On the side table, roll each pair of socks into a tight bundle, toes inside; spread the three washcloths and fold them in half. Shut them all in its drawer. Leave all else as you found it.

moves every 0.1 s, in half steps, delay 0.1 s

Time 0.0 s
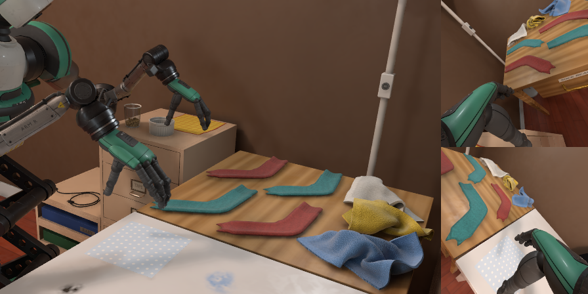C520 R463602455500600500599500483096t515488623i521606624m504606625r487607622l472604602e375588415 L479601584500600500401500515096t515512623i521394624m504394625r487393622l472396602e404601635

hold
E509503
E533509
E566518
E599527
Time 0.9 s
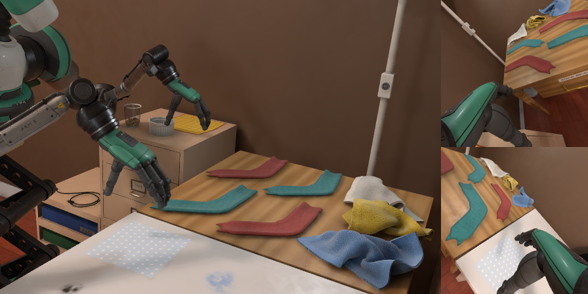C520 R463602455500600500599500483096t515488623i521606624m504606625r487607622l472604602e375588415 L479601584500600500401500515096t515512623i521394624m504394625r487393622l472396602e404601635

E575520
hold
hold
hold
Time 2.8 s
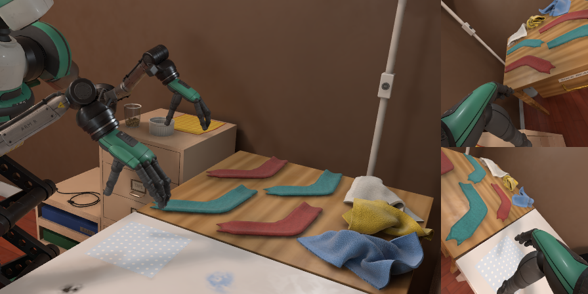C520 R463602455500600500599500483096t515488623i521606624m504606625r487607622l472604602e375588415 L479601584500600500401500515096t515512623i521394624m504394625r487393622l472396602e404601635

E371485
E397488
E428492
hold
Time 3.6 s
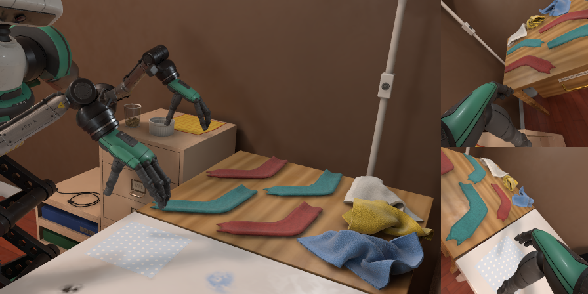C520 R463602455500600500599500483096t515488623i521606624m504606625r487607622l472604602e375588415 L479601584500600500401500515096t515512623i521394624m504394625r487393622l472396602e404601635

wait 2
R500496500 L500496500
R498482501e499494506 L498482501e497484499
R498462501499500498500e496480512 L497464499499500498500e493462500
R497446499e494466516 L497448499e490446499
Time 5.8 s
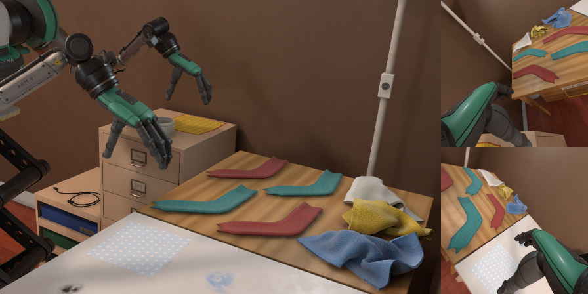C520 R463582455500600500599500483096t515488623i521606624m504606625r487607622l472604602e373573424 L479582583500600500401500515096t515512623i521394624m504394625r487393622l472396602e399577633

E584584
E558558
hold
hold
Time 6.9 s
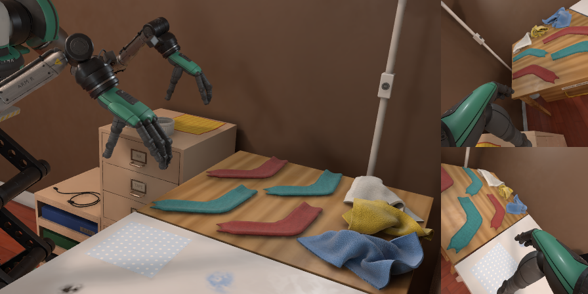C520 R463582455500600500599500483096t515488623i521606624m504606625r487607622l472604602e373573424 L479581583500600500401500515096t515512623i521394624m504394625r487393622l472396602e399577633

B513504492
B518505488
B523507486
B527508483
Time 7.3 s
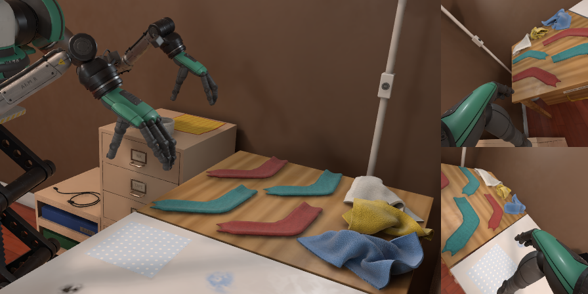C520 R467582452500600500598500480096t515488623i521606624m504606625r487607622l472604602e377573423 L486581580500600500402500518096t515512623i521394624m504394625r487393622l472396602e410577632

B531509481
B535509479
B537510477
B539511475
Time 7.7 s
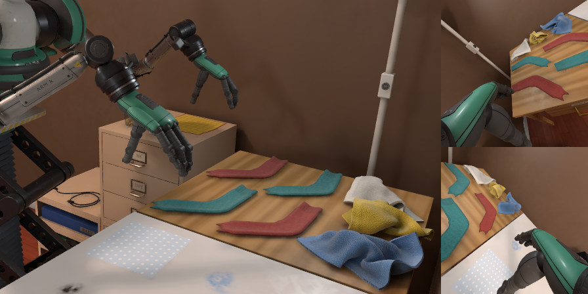C520 R476581446500600500597500475096t515488623i521606624m504606625r487607622l472604602e385573423 L503581573500600500403500524096t515512623i521394624m504394625r487393622l472396602e431577629

B540512475
B541512475
B540511475
B539510476
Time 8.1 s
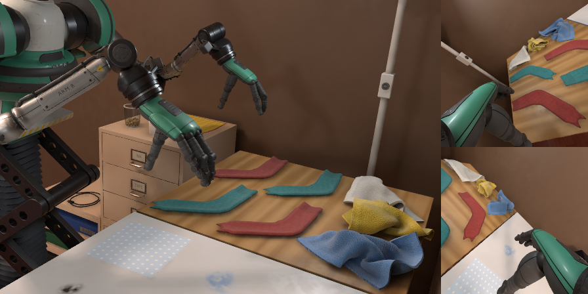C520 R487581438500600500595500467096t515488623i521606624m504606625r487607622l472604602e394573421 L524581562500600500405500531096t515512623i521394624m504394625r487393622l472396602e456577624

B537510477
B535510478
B531509480
B527508483
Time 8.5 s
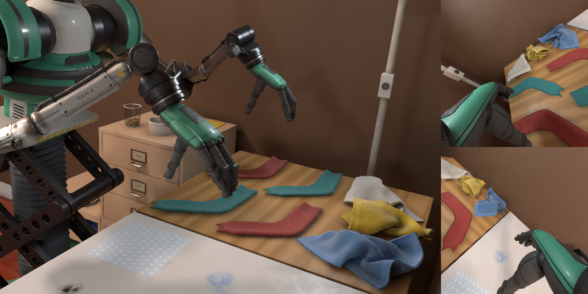C520 R497582429500600501592500461096t515488623i521606624m504606625r487607622l472604602e402573419 L541582551500600500407500537096t515512623i521394624m504394625r487393622l472396602e477577617

B523507486
B518505489
B513504492
B507502496
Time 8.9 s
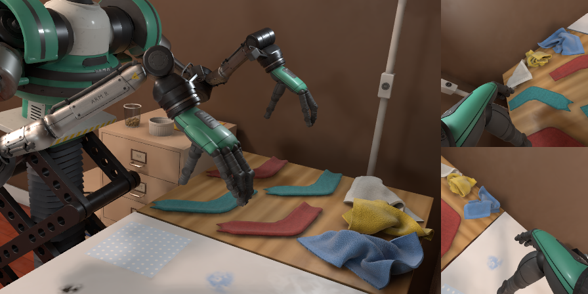C520 R502582424500600501591500458096t515488623i521606624m504606625r487607622l472604602e406573418 L551582544500600500409500541096t515512623i521394624m504394625r487393622l472396602e488577613

hold
hold
hold
hold
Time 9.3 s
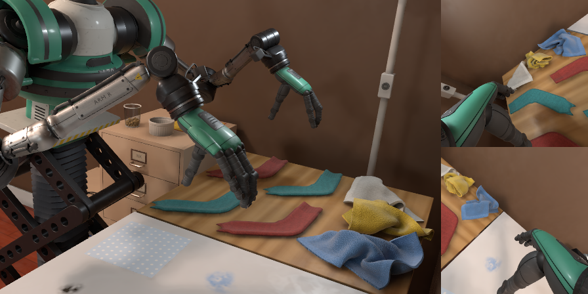C520 R502581424500600500590500457096t515488623i521606624m504606625r487607622l472604602e406573418 L552581543500600500409500541096t515512623i521394624m504394625r487393622l472396602e489577613

hold
E503494
E515473
E533443
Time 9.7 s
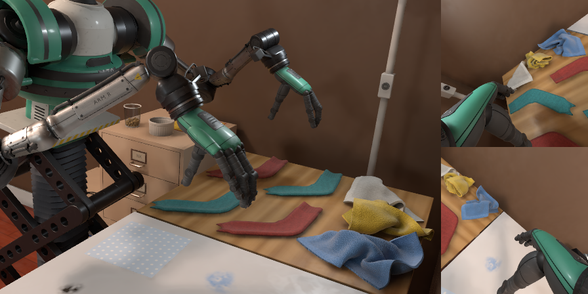C520 R502582424500600500590500457096t515488623i521606624m504606625r487607622l472604602e407573418 L552582543500600500409500541096t515512623i521394624m504394625r487393622l472396602e489577613

E549416
E555405
E548417
E531447
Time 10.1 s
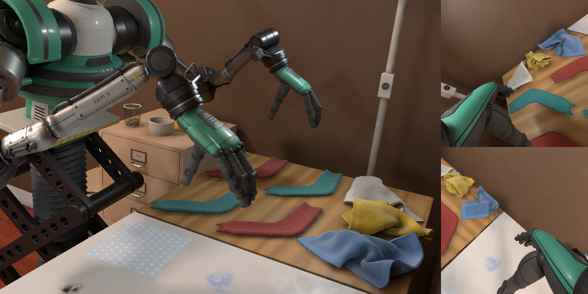C520 R502582424500600500590500457096t515488623i521606624m504606625r487607622l472604602e407573418 L552581543500600500409500541096t515512623i521394624m504394625r487393622l472396602e489577613

hold
hold
hold
hold
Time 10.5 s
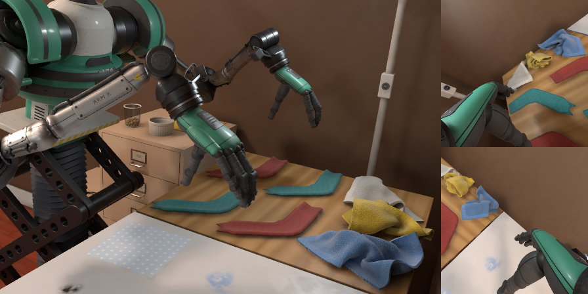C520 R502582424500600500590500457096t515488623i521606624m504606625r487607622l472604602e407573418 L552581543500600500409500541096t515512623i521394624m504394625r487393622l472396602e489577613

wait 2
E500502
E497515
E494532
E492540
E494532
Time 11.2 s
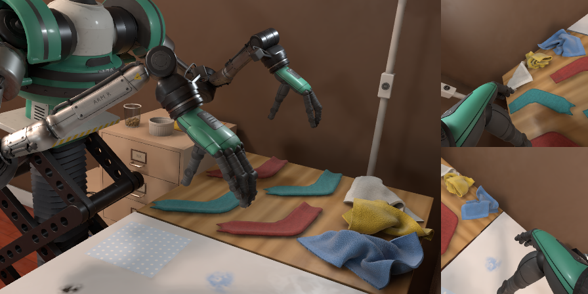C520 R502582424500600500590500457096t515488623i521606624m504606625r487607622l472604602e407573418 L552581543500600500409500541096t515512623i521394624m504394625r487393622l472396602e489577613

hold
hold
hold
hold
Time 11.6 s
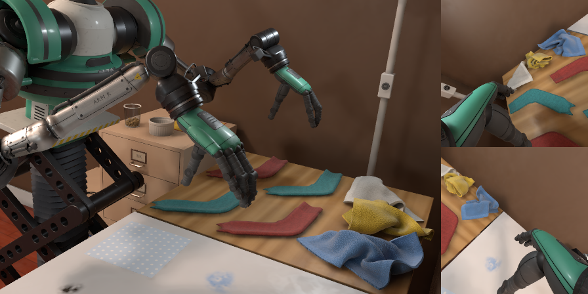C520 R502582424500600500590500457096t515488623i521606624m504606625r487607622l472604602e407573418 L552581543500600500409500541096t515512623i521394624m504394625r487393622l472396602e489577613

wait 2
R509506525500496500500r500499500l500499500 L508506500500502500500r500502500l500501501
R519514547500492500500t500505502i500497501m500498500r500497500l500498501 L516514501500504500500t500494502i500503501m500502500r500503500l500502501
R525516558500488500500t500502501i500498501r500498500l500499501 L520518500500506500500t500498501i500502501r500502500l500501501
R523516559500488500500t500507502i500496501m500497500r500498500l500499501 L520518500t500494502i500503501m500502500r500503500l500502501
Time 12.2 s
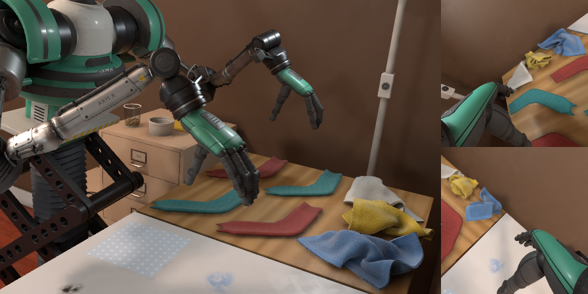C520 R505584430500600500592500461096t515490624i521604625m504605625r488604622l472603603e410575420 L554583543500600500410500543096t515510624i521396625m504395625r488396622l472397603e489577613

R523516557500490500500t500515503i500492502m500494500 L520516500500504500500t500483503i500510502m500507500
R523516557500490500500t500501500i500499500m500499500r500497500l500498501 L518516501500506500500t500497500i500503500m500505500r500504500
R523516557500490500500t500503500i500503499m500499500r500498500 L518516501500506498500t500496501i500501500m500501500l499500500
R521516557500490498500t500494498i500508498m500499500 L518518501500504498500t500507498i500492498m500502500l499500500
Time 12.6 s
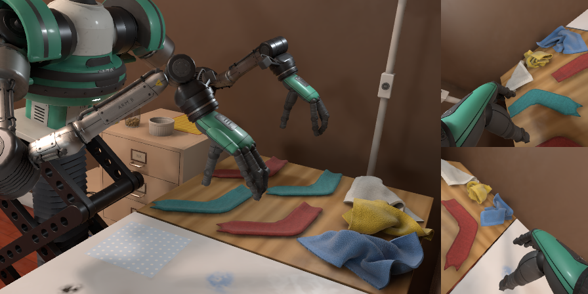C520 R510587442500600500595501468085t515498626i521595627m504602625r488602622l472601604e417577425 L559587543500600500412500547082t515500626i521406627m504400625r488399622l473401605e489578612

R523516557500488498500t500499500m500499500r500498500l500499501 L520518500500504500500t500503499i500495498r500502500
R523518557500488500500t500508501i500501500m500496500r500497500l500498501 L520516500500506500500t500501499m500504500r500503500l500501500
R523516557500490500500t500500499i500499500m500497500l500499500 L520516500500506500500i500502499
R523516557500490500500t500499499i500498500m500497500r500497500l500498501 L519516503500504500500t500497500i500503500m500503500r500503500l500501500
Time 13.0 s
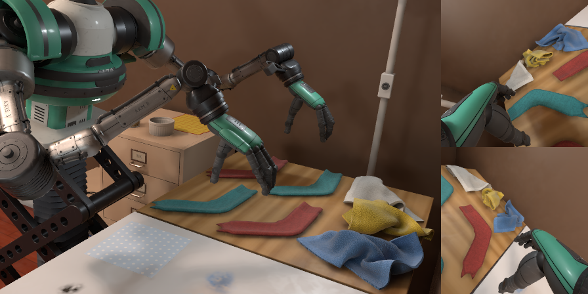C520 R515591453500600500597500475088t515497625i521601626m504600625r488600622l472600605e421579428 L563591543500600500413500550087t515504625i521401626m504402625r488402622l473404606e489578611

R523516555500490500500t500496499i500498499 L518516501500504498500t499500500i500501500m500501500
R521516557500488498500t500500499i500498499m500497500r500497500l500499500 L520516500500506498500t500491501i500504501m500503500r500503500l499499500
R521516557500488498500t500501500i500497500m500498500 L520518500t500499500i500501500
R523516555500490500500t500507501m500498500r500498500 L518518501500504500500t500498499i500503499m500504500r500504500l499499500
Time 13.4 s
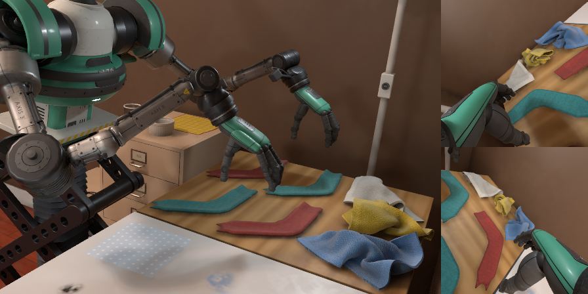C520 R520595467500600500599500484084t515498624i521597625m504596625r488596622l473595607e428581435 L568595544500600500415500553078t515499625i521405626m504406625r488405621l473407608e490578610

R523516555500490500500t500502500i500498500m500498500 L518516501500506500500t500500499i500502499
R523516557502490500500t500506500i500498500r500498500l499502499 L520516500500506500500t500498500i500504500m500503500r500504500l500502501
R523516557502490500500t500514500i500493501m500496500r500498500e525500524 L520516500500504500500t500495500m500502500r500502500
R523516557500490498500t500501500i500497500m500497500r500497500l499501500 L518516501500504500500t500486500i500508501m500505500r500503500l500503501
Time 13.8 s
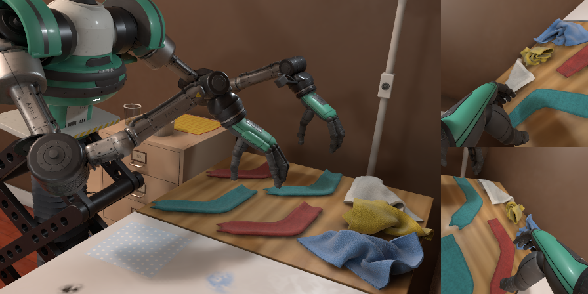C520 R525599479499600500600501492076t515503625i521594626m504594625r488594622l473592608e434582441 L572599544500600500418500557074t515497625i521408625m504409625r488409621l472407608e491578608

R523516557500490498500t500501500 L518516501500506498500t500498500i500503500m500503500
R521516557500488500500t500494499i500502499m500498500r500498500l500501500 L520516500t500492500i500506500m500504500r500503500l500503501
R521516555500488500500t500499500m500499500r500498500 L520518500500504500500t500503500i500501500m500501500
R523516555500490498500t500506500i500498500m500498500r500497500l500498501 L518518501500506500500t500501500m500502500r500503500l500503500
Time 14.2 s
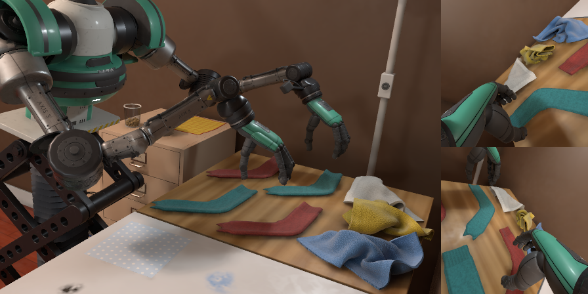C520 R530602491499600500600501500071t515505624i521591625m504591625r488592622l473592608e440582448 L576602544500600500419500559060t515489625i521415626m504414625r488412621l472411609e493578605

R523516557500490498500t500501500i501500500m499500500 L518516501500506500500t500500499
R523516557500490500500t500506500i500497500m500498500r500497500l500498501 L520516500500504500500t500492500i500503500m500502500r500503500l500503500
R523516557500490500500t500498500m500498500 L520516500500504500500t500499500m500503500l500501500
R523516557500488500500t500503500m500499500r500497500l500498500 L518516501500506500500t500493500m500503500r500503500l500503500
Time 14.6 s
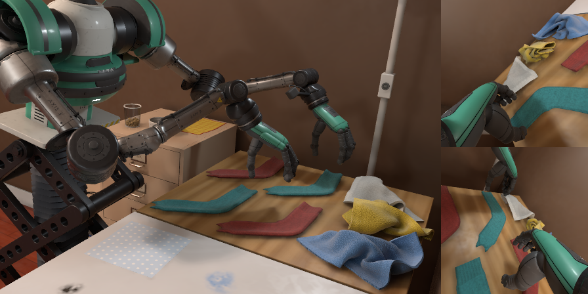C520 R535606502500600500600500506067t515508625i521590625m504590625r488589622l472591609e444581454 L580606544500600500422500562058t515488624i521415626m504415625r488415621l473414609e494578604

R523516555500488498500t500511499i500494500m500496500 L518516501500506498500t500502500i500500499l500502500
R521516555502490498500t500501500i500496500m500496500r500498500l500498500e522486532 L520516500500504498500t500498500i500501500r500504500l500503500
R521518557502490500500t500503500i500496500e527474523 L520516500500504500500t501489498i500507499m500504499
R522514551500490500500t500494500i500499500l500499500e530466517 L518514501500504500500t500500499i500501500m499500500
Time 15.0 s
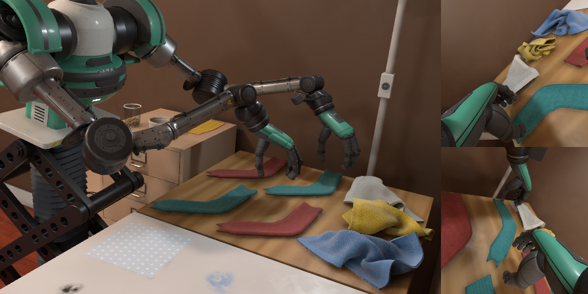C520 R540610515500600500599500516056t515514624i521585625m504585625r488586622l473588609e450577463 L585610544500600500424500565052t515485625i521418626m504418625r488419621l473417609e496577600

R514510530e520478508 L510510500t500494499i500504500m500503500
R504502509 Lt499507501i500499500m500501500
hold
L498498500
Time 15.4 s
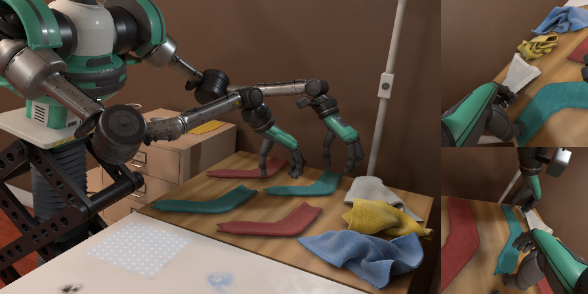C520 R543612521500600500598501519059t515510624i521584625m504585625r488585622l473587609e453574464 L587612544500600500425500566046t515482624i521421625m504421625r488420621l473418609e497577599

hold
hold
R498506498t500502500r500496500l500497500 L495506497t501497500i500501500r500502500l500502500
R495512497t500509500i500496500m500498500r500493500l500494500e498498490 L491510494500498500500t501491499i500504500m500502500r500503500l500504500
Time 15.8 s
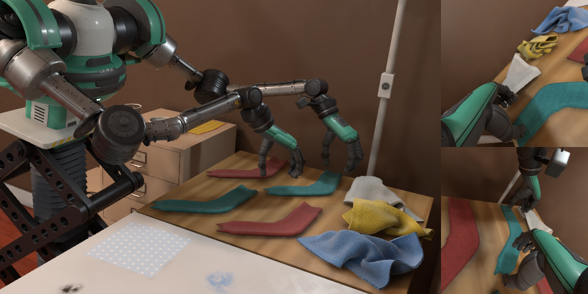C520 R543612521500600500598500519060t515510624i521584625m504585625r488585622l473587609e453574464 L587612544500600500425500566050t515486625i521421625m504421625r488420621l473418609e497577599

R495514497t500502500i500498500r500498500l500498500e499494486 L488514490500496500500t500499500i501500500m500500501
R495512497500502500500t500504500i500495500m500495500r500495500l500495500e500494488 L488512490500494500500t501490499i500506500m500503500r500504500l500503500
R495514497t500503500i500495500m500495500r500495500l500496500e496500491 L488514492500494500500t499500500i500502500m500502500r500502500
R495514497i500495500m500495500l500495500 L488514492t500497500r500504500l500503500
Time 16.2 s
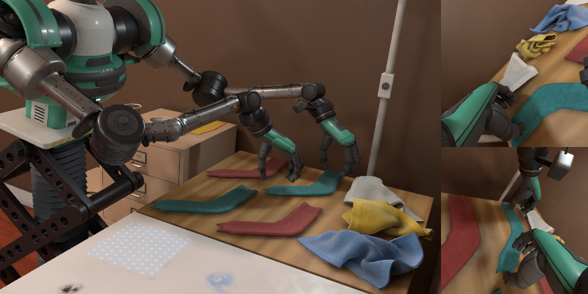C520 R542615520500600500598500518052t515514624i521581625m504582625r488581622l472582609e453574462 L585615542500600500423500564043t515480624i521423625m504422625r488424622l473422609e495578599

R495514497t500504500i500495500m500495500r500495500l500495500 L488514492500496500500t501487497i500507499m500505499
R495512497t500504500i500495500m500495500 L490514492500496500500t500501500i500502500m500504500
R496512499500502498500t500501500i500499500m500498500 L493512493t500493499i500505500
R498510498t500510498i500494499m500497499 L498510498t499508502i500498501
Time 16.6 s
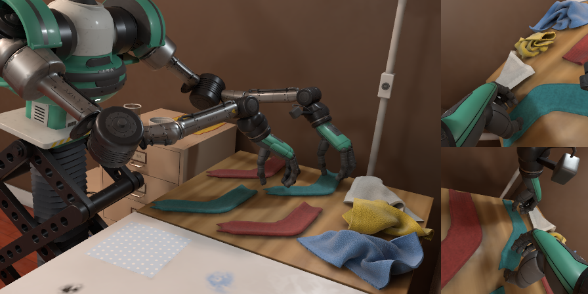C520 R541618519500600500598500518039t515520624i521573625m504575625r488573622l472575609e452575461 L582618540500600500421500562030t516473623i521429625m504427625r488427622l473425609e493581599

R500510500500500500500t500501500i500499500m500498500 L500510500
R500510500t500506499i500496499 L500510500i500498500
Rt500497501i500502501 Lt500502500
hold
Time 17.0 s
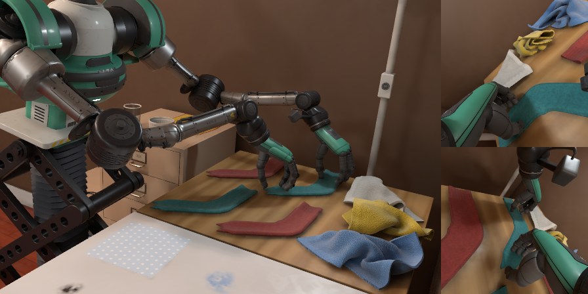C520 R541620520500600500598500518032t515525624i521570625m504573625r488573622l472575609e451576461 L582620540500600500421500562036t515479625i521428625m504427625r488427622l473425609e493581599

hold
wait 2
R500502500 L498502502
R500504500 L498504502
R500504500 L500504500
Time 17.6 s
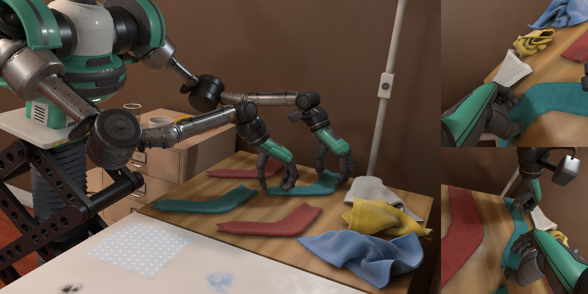C520 R541620519500600500598500518036t515522624i521573626m504573625r488573622l472575609e451576461 L582620540500600500421500562036t515478624i521428625m504427625r488427622l473425609e493581599

R500504500
L500502500
hold
hold
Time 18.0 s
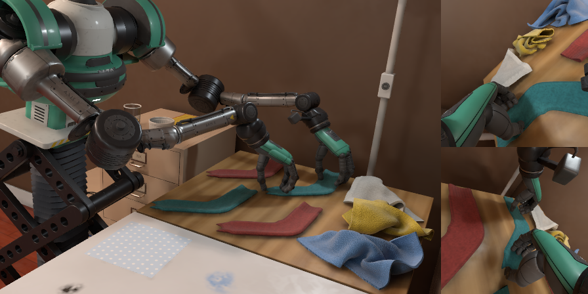C520 R541621519500600500598500518036t515522624i521573626m504573625r488573622l472575609e451576462 L582621540500600500421500562036t515479624i521428625m504427625r488427622l473425609e493581599

R500500500
R500502500t500501500i500498499m500498500r500498500l500498500 L500500500t500498500i500502500m500502500r500502500l500502500
Rt500505499i500496499m500499500r500493500l500493500 Lt501493499i500503500r499505500l500506500
R500502500t500501500i500498500m500498500r500498500l500499500 Lt501485497i500507499m500503499
Rt500503500i500498500m500499500r500495500l500496500 Lt501481495i500509498m500505499r500504500l500505500
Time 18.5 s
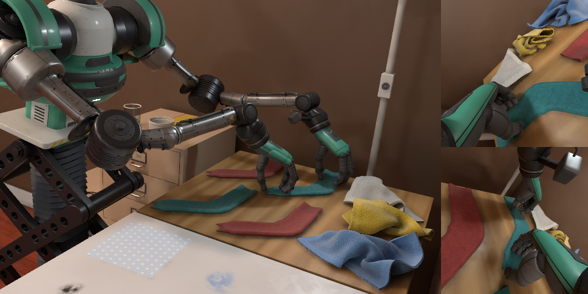C520 R541622519500600500598500518033t515523624i521571625m504571625r488570622l472572609e451576462 L582621540500600500421500562033t515477624i521429625m504429625r488430622l473427609e493581599

R500500500t500501500i500498500m500497500r499500500l500501500 Lt501484496i500509498m500505499r500503500l500503500
R502500500t500503500m500499500r500496500l500496500 Lt501492498r500504500l500503500
Rt501512497i500493498m500496499r500497500l500496500 Li500503500m500503500r500504500l500504500
R502500500t502524493i500487497m500493498 Lt500501501r500504500
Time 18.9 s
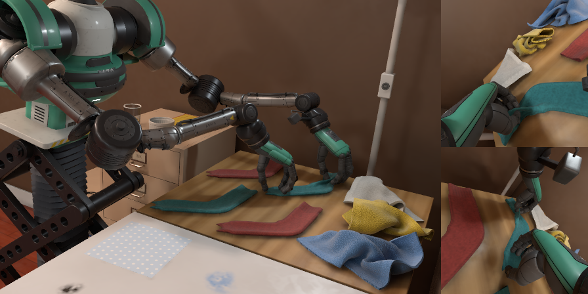C520 R541622519500600500598500518028t515526624i521569625m504569625r487567622l472570609e451576462 L582621541500600500421500562006t517458620i521439623m504434624r487435622l473433609e493581599

Rt503532486i500482494m500490497r500498500l500497500 Lt500500501i500502500m500503500r500503500l500503500
R502498502t503526488i500485495m500491497r500497500l500497500 Lt500499500i500502500m500503500r500503500l499503500
Rt502514494m500493499r500496500l500496500 Lt500495499i500504500m500503500
R502498502t502508497i499490497m500497500r500496500l500496500e504492497 Lt500493498i500505499m500504500r500503500l500503500
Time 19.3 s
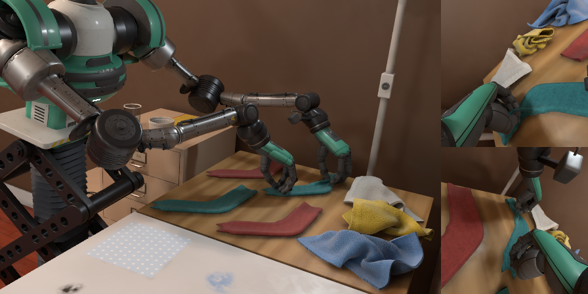C520 R542622519500600500598500518000t517550616i521557622m504560622r488563622l472565609e451576462 L582621540500600500421500562004t517458621i521441624m504437624r487439622l473437609e493581599

Rt498482508i499506503m500504504r500499500l501499500e505488495 Lt500491497i500506498m500504499
R502500500t499485507i499506502m500505503r500498500l501498500 Lt501489495i499508497m500505498r500503500l500503500
R502500500t500495503i500501500m500501501r500497500l500497500 Lt500491497i499508498m500503499
Rt500494502i500499501m500500501r500501500l500501500 Lt500494498i500506498m500502500r500502500l500502500
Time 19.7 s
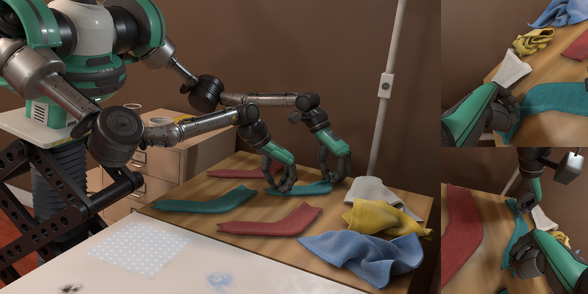C520 R542622520500600500598500518006t515540623i521561625m504560625r488560622l473562609e452574462 L582621540500600500421500562000t517456621i521442624m504441624r487442622l473440609e493581599

Lt500496499i500506499
Rt499496502i500501501m500499501r500501500l500501500 Lt500494498i500507498m500502500r500502500l500502500
R500500500t500502500i500499500m500499500r500496500l500497500 Lt500493498
R502500500t501511497i500494498m500497499r500494500l500494500 Lt501489496i500509497m500503499
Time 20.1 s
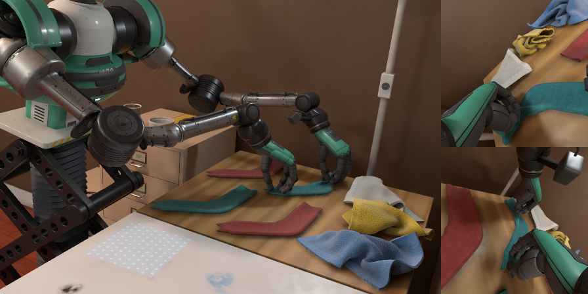C520 R542622520500600500598500518010t515535624i521560626m504560626r488561622l472562609e452574462 L582621540500600500421500562000t517456621i521442625m504442624r487444622l473442609e493581599

R502500502t502519493i500490497m500494498r500494500l500494500 Lt502482492i499514495m500506498r500501500l500501500
R502500502t502519492i500490496m500494497e506490497 Ll500501500
Rt501512495m500496498e505490495 Lr500501500
Rt501508497i499494498 Lt501484493i499513495r500502500l500502500
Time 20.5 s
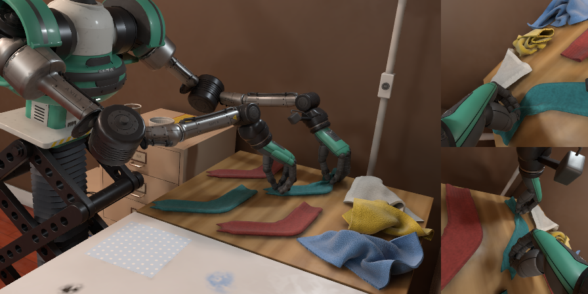C520 R543622520500600500598500518000t516547621i521556624m504554623r488554622l472555609e453573462 L582621540500600500421500562000t517456622i521442625m504444624r487446622l473444609e493581599

Rt501506497m500499500 Lt501487494i500512496
Rt500492503i500502501m500502502r500498500l500498500 Lt501484493i500514495
Rt500495503i500498501m500498502r500495500l500495500 L500500500t503473485i499520492m501508497
R502500500r500495500l500495500 Lt503471484i498521491
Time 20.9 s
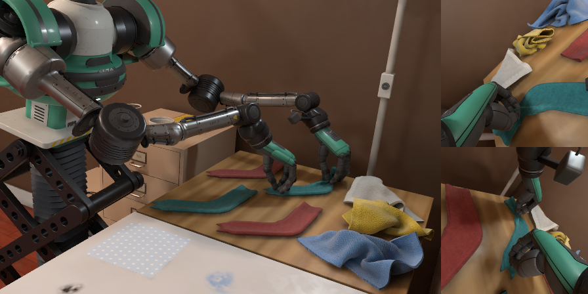C520 R543622520500600500598500518000t515542623i521556625m504554625r488551622l472553609e453573462 L582621540500600500421500562000t517455622i521442625m504445624r487447622l473445609e493581599

Rt500501501i500496500m500496500r500495500l501496500 Lt503471483
Rt500503501i500495500m500495500 Li502523490m500508496r500501500l500501500
Rt500504501i500495500m500495500
Rt500505500i500494499m500496500
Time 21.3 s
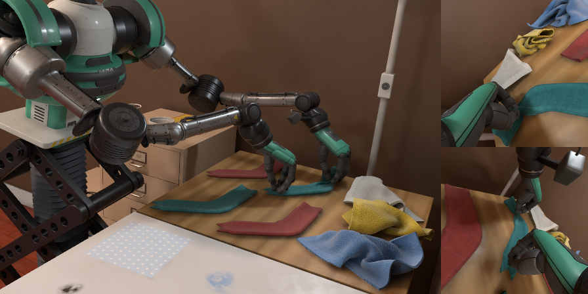C520 R543621520500600500598500518000t515542625i521553626m504550626r488547622l473549609e453573462 L582621540500600500421500562000t516454622i518441626m504446624r487448622l473446609e493581599

Rt501512495i499491497m500496498 Lt504471483r500501500l500501500
Rt503529487i498482492m501491495
Rt506542477i497476488m502488493 Lm501507497
Ri497476488m502488494 Li500524490
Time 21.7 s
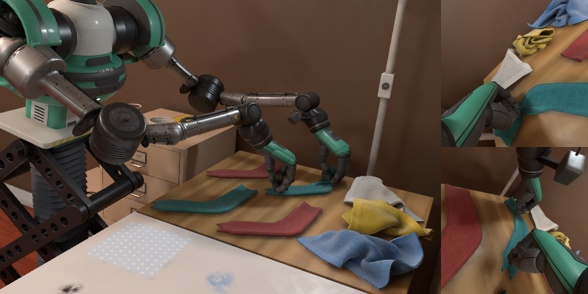C520 R543622520500600500598500518000t514547624i522551626m503547625r488546622l473549609e453573462 L582621540500600500421500562000t517454622i519441626m503447623r487449622l473447609e493581599

hold
hold
Lm501507497r500501500l500501500
hold
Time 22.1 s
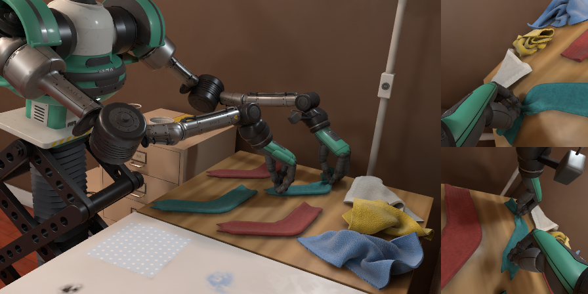C520 R543622520500600500598500518000t514550623i522551626m503547625r488546622l473549609e453573462 L582621540500600500421500562000t519452621i527442626m504448624r487449622l473447609e493581599

hold
Lt502473484
R498498500t506532482i496478489m502491494r500501500
R498494500t504516491i498488494m501497497r500505500l499504500
R496492499t502500499i498497498m500502499l499505500
R496490499t500487501i499505500m499509501r500506499l499511501
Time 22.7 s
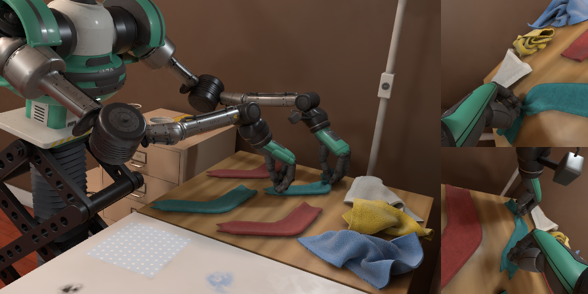C520 R543621520500600500598500518000t515549623i523553626m504548625r488550622l472552609e453573461 L582621540500600500421500562000t519451621i527442626m504447624r487450622l473448609e493581599

R496492499t500490501i499501499m500506500r500505500l500505500
R498496498t500486502i499505500m500509501r500508500l501507500
R498498498t500488501i499508500m500510500r500509500l501506499 L500500500
Ri499508500r500508500l500507500
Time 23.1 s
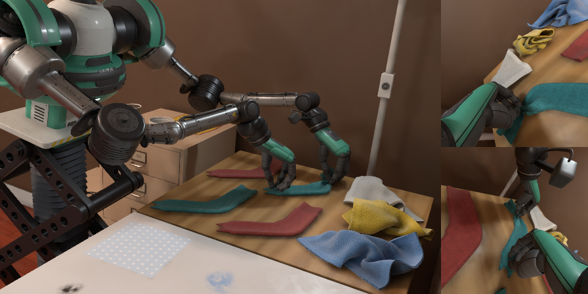C520 R542620520500600500598500518005t515537624i522557626m504556625r488557621l472560609e453573460 L582621540500600500421500562000t519451621i527442626m504447624r487450622l473448609e493581599

Rr500505500l500505500
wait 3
Rt500497500i500503500m500503500r500503500l500503500
hold
R498500500
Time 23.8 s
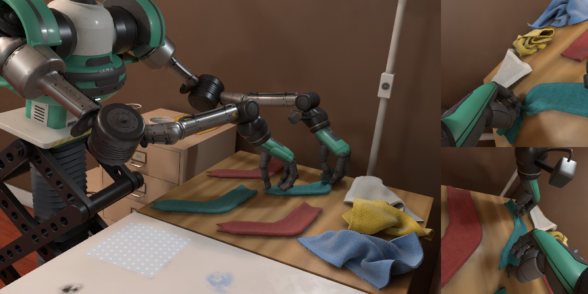C520 R542620519500600500598500518021t515529625i521565625m504564625r488565621l473567609e453573460 L582621540500600500421500562000t519451621i527442626m504447624r487450622l473448609e493581599

Rr500501500
Rt500497500i500503500m500504500r500504500l500503500
hold
hold
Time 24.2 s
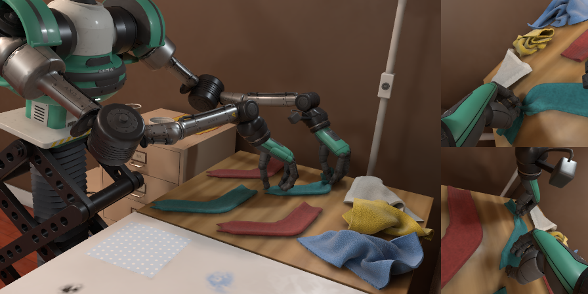C520 R542620519500600500598500518027t515526625i521568625m504568625r488568621l472570609e453573460 L582621540500600500421500562000t519451621i527442626m504447624r487450622l473448609e493581599

Rl500501500
R498498500t500496500i500504500m500503500r500503500l500504500
hold
R498500498
hold
